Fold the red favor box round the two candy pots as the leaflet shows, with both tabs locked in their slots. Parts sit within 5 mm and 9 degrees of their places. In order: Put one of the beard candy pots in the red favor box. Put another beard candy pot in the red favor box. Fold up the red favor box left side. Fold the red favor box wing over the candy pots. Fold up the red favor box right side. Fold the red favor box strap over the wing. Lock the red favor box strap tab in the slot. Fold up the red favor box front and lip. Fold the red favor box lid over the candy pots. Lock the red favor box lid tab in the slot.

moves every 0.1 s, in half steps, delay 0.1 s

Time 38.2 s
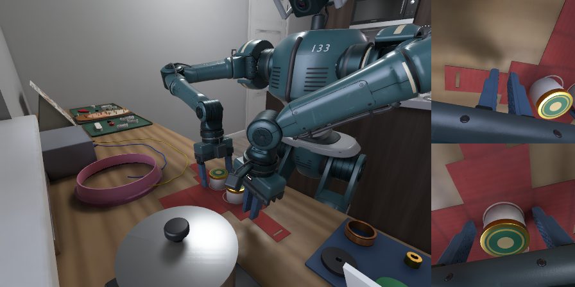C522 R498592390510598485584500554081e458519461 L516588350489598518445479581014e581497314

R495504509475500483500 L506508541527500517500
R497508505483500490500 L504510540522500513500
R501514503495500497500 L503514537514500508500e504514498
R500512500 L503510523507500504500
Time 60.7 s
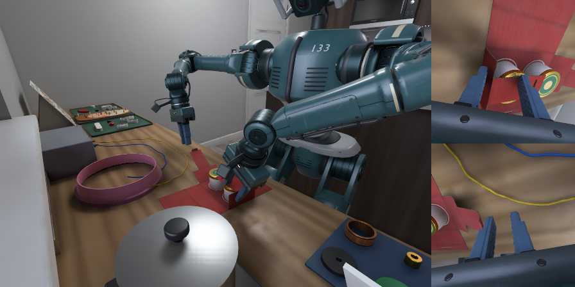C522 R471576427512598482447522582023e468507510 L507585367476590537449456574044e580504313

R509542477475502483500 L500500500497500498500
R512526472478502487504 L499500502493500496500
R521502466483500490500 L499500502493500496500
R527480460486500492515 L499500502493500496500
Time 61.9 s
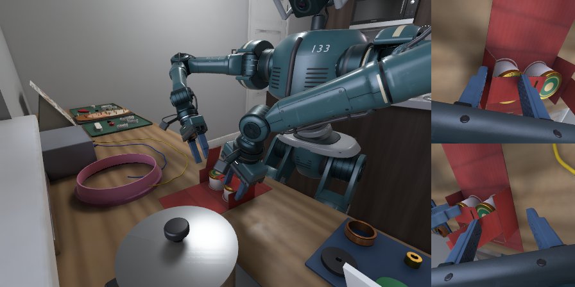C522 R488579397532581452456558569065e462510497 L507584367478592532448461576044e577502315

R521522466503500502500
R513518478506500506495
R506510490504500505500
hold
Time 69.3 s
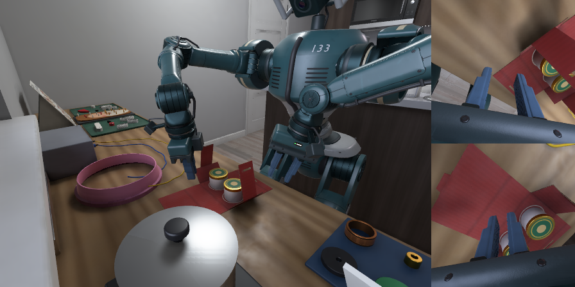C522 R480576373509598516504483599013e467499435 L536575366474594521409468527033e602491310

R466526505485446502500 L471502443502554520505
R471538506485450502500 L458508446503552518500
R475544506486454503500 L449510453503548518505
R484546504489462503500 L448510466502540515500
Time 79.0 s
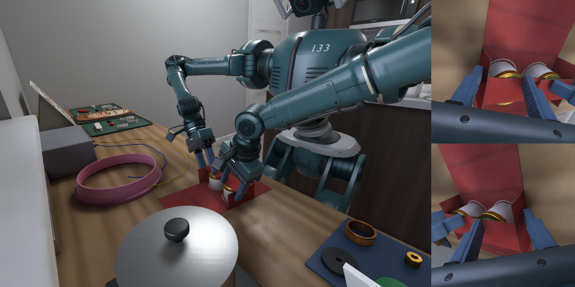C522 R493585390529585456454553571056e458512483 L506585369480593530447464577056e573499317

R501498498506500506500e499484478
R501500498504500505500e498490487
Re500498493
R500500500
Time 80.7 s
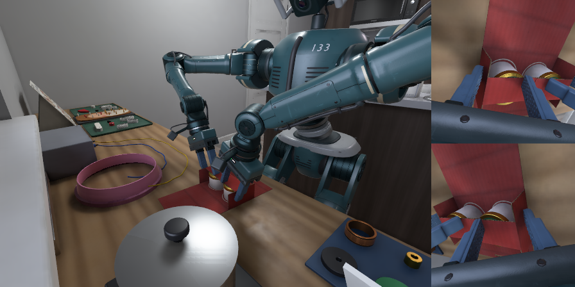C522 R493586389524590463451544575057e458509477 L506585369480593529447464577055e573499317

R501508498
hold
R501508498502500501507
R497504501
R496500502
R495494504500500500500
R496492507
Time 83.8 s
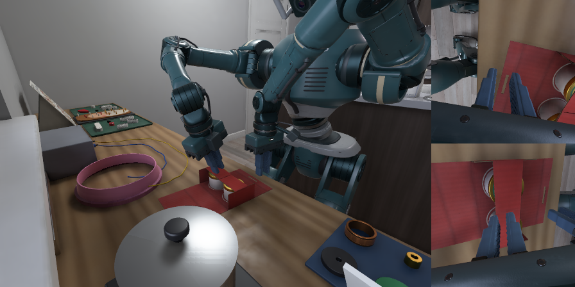C522 R500576377531593519569465564011e466499436 L532586392500600501418500443019e554479343

R522518478511518497497 L500500500500500500497
R512510488505510499500
hold
R500500500
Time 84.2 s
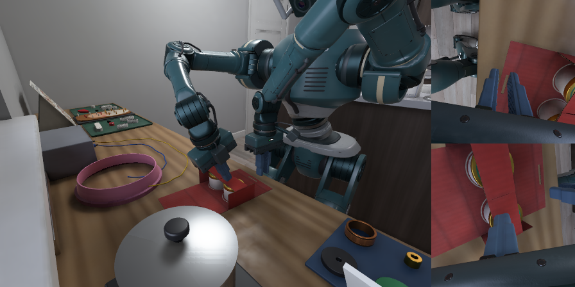C522 R506579373536590523576457549000e470503429 L532586392500600501418501443014e554479342

hold
R500502500 L502502501
R503508502 L518514509502500501500e492500514
R505514503e502500497 L532528517502502501500
R507514504 L525532513
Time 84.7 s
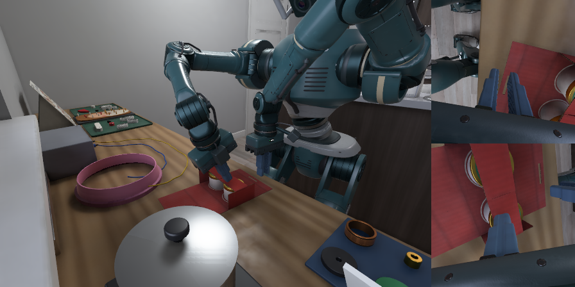C522 R506580373536591523576458549000e470503429 L533588393500600501418501443014e553479343

R505514503500498500500 L512530507
L503522502
L498516499
L495508497
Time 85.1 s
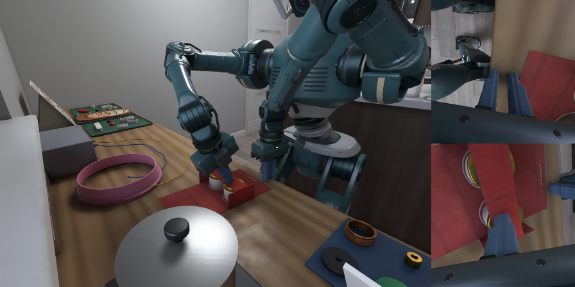C522 R507582373536591523576458550000e470503429 L537594395500600502417501444014e549482346

L493504496
L490504494
L488504493
L488498493
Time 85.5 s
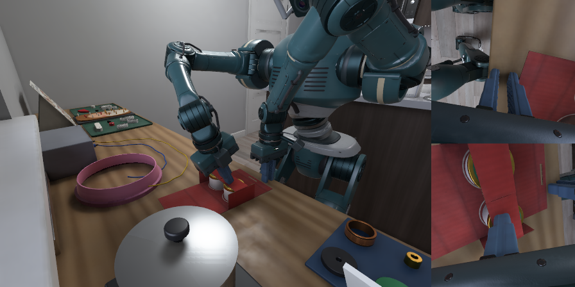C522 R507582373536591523576458550000e470503429 L537594395500600502417501444013e549483346

L491488495498500503500
L496476495
L492468493497500505500
L487464490496500507500
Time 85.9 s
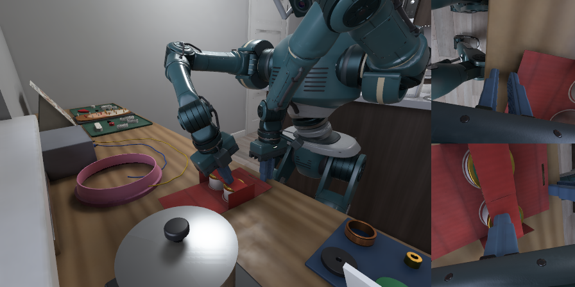C522 R507582373536591523576458550000e470503429 L535592394499600501417500444014e551481345

L484464488496498507500
L479466485496498507500
L481474486495500504500
L503500499496500502500
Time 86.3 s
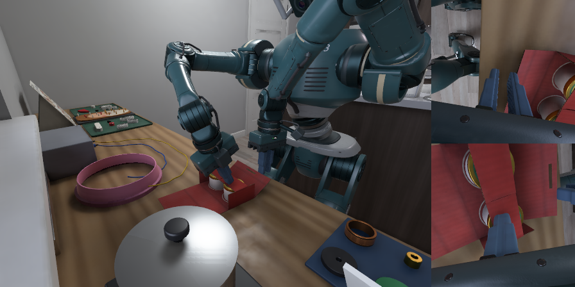C522 R507582373536591523576458550000e470503429 L533584392495600499418495444013e554475344

L524530514498500503500e477506526
L526550518e464524532
L518554513498500503500e466546514
L501532503496500507500e480542498
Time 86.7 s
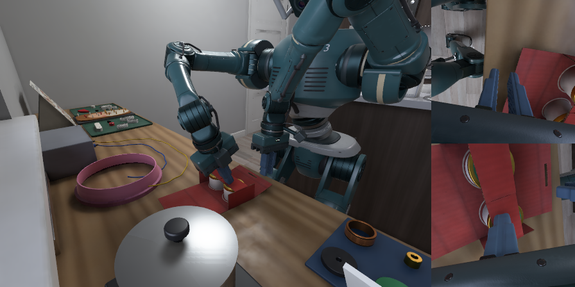C522 R507582373536591523576458550000e470503428 L536589394493600497418492444014e551477348

L490504494493500512500e495518492
L486480492490500517500
L486466492488500521500
L483462490484500523500
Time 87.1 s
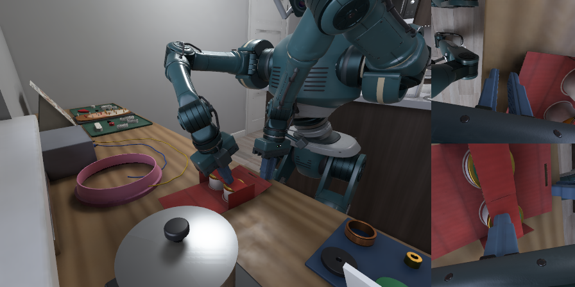C522 R507582373536591523576458550000e470503429 L535592394485598492419483444014e548482348

L479466485484500523500
L475470483486500519500
L473474479489500514500
L467478478493500512500e511478505
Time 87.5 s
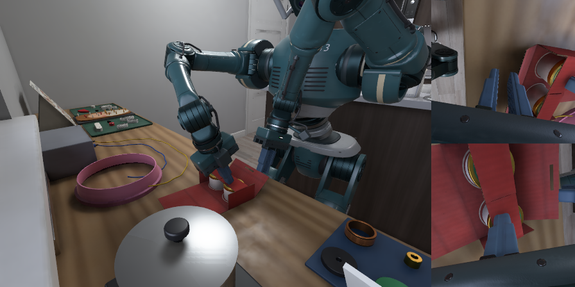C522 R507582373536591523576458550000e470503429 L531584391469593480423463447014e549476352

L465482477494500510500
L465488477493500512500
L464494474492500514500
L470500480490500513500
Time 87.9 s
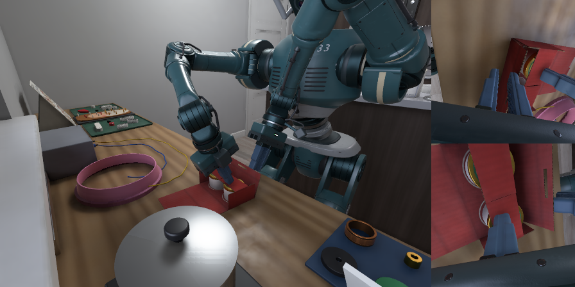C522 R507582373536591523576458550000e470503429 L523580386461589475427454450014e551473352

L479504485491498511500e489518498
L481506489494500510500e490526489
L481510489495500509500e491528483
L485514491497500505500e492530486
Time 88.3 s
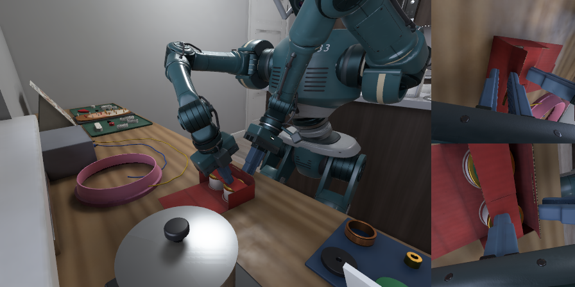C522 R507582373536591523576458550000e470503429 L519580382454583470431445453013e549476351

L491518495e494528487
L495514497e495518492
hold
hold
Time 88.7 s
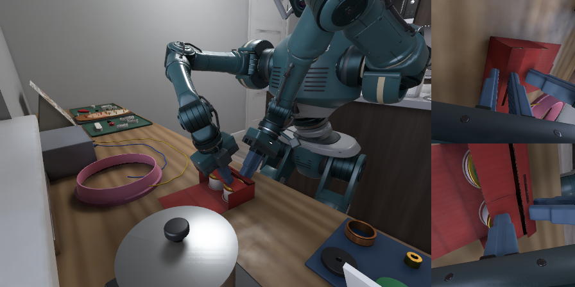C522 R507582373535591523576458550000e470503429 L517583381451581468433442454014e548481349

hold
hold
R474484484497500505500
R445462467492500514506
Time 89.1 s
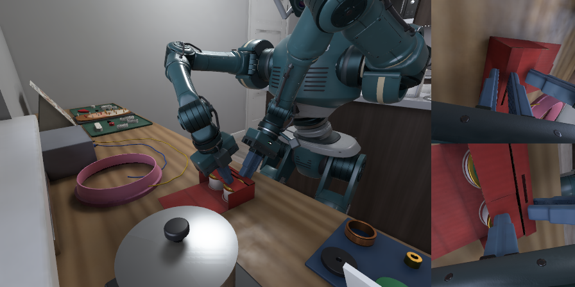C522 R507582373535591523576458550000e470503429 L517583381451581468433442454014e548481349

R426464453489500519500
R418484446488500521508
R411504442486500524500
R409520442484500526506
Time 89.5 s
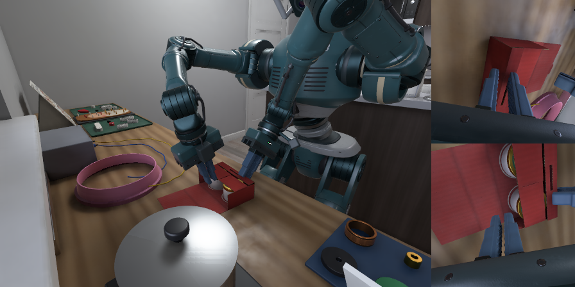C522 R492576364524596515580471553007e472500427 L516583381451581468433442454014e548481349

R417532448486500524500
R429538455485500521500
R446540465486500519500e510518483
R467538478491500515500e510512487
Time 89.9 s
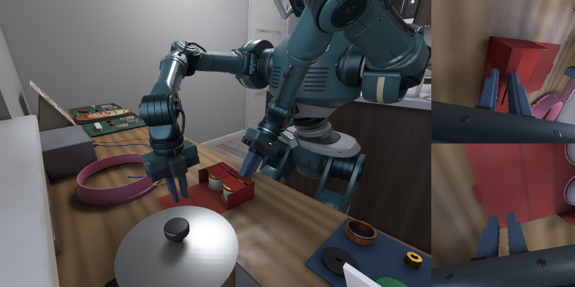C522 R474581353507600505583492554013e475504422 L516583381451581468433442454014e548481349

R484524488495500509500
hold
R498502499
hold
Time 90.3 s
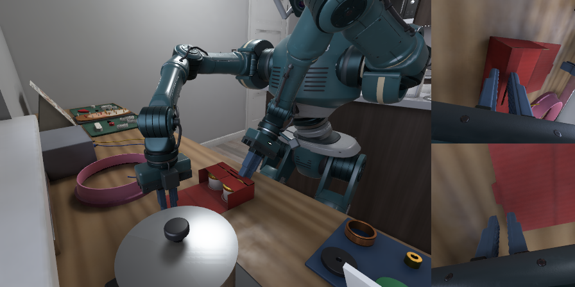C522 R470586349500600500584500555013e476506420 L516583381451581468433442454014e548481349

R497504498
R486514489
R476526481
R479532485
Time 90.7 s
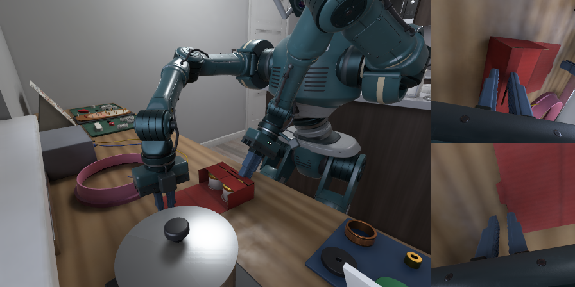C522 R467588348500600500584500555013e477508419 L516583381451581468433442454014e548481349

R490530494499500502500
R497524498
R500516500
R505508503
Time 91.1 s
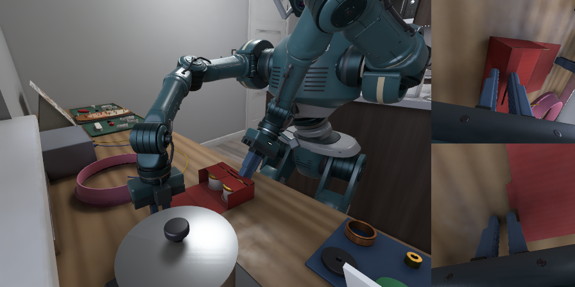C522 R465594346499600500584501554013e480514416 L516583381451581468433442454014e548481349

R509506505
R512506507
R512504507501500498503
R510498506502500497503
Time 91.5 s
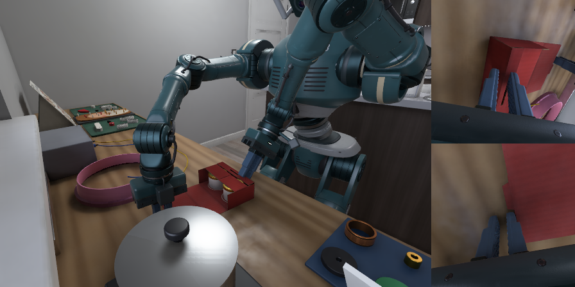C522 R467594347499600499584502554013e479513417 L516583381451581468433442454014e548481349

R509490505
R509474505
R512464507
R518460509502500497500
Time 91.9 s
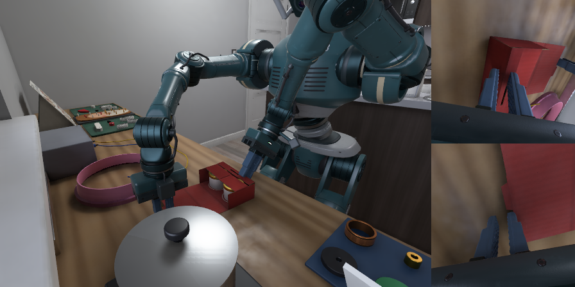C522 R467590348499600499584501554014e478511418 L517583381451581468433442454014e548481349

R521460512504500493500
R526464516504500493500
R524472514503500495500
R501494498503500495500
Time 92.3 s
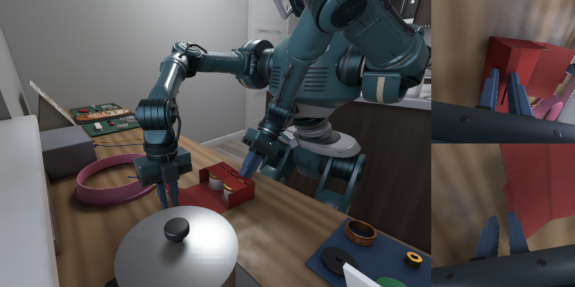C522 R471582350502600501584498554015e476504421 L517583381451581468433442454014e548481349

R474518482
R467540478
R473552483
R486550492
